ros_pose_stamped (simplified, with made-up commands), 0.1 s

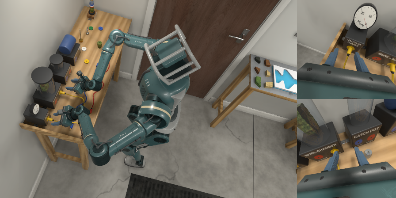R 569 33 947, 80 -14 -58, -17 -99 0, 50. L 568 277 946, 76 14 -63, 19 -98 1, 50. Base. Camera 161 788 2318, -5 -51 -86, -96 -21 18
right_pose: {position: {x: 0.5690, y: 0.0328, z: 0.9471}, orientation: {x: 0.887, y: -0.076, z: 0.454, w: 0.040}}
right_gripper: {position: 0.0500}
left_pose: {position: {x: 0.5685, y: 0.2768, z: 0.9464}, orientation: {x: -0.900, y: -0.088, z: -0.426, w: 0.039}}
left_gripper: {position: 0.0499}
base: {forward: 0.0000, left: 0.0000, turn_left: 0.000}

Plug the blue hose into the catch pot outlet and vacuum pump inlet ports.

right_pose: {position: {x: 0.5508, y: -0.0181, z: 0.9632}, orientation: {x: 0.874, y: -0.177, z: 0.443, w: 0.089}}
left_pose: {position: {x: 0.5516, y: 0.2845, z: 0.9623}, orientation: {x: -0.883, y: -0.187, z: -0.421, w: 0.090}}
base: {forward: 0.0000, left: -0.0001, turn_left: 0.000}
